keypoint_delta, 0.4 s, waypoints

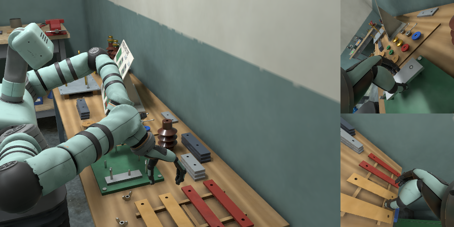R -23 542 807, -1 100 0, 99 1 12, 53, tips 13 7 105, 18 72 105, 3 72 105. L -196 628 1209, 0 100 2, 37 2 -93, 34, tips 13 -15 105, 18 -61 105, 3 -61 105. Base. Camera 1493, -1 40 92, 100 2 0

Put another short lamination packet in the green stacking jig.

R500500500495500499504500501t500499500i500500500m500500500 L500505499495501516506501488t502474493i499517495m500509497 B500500500
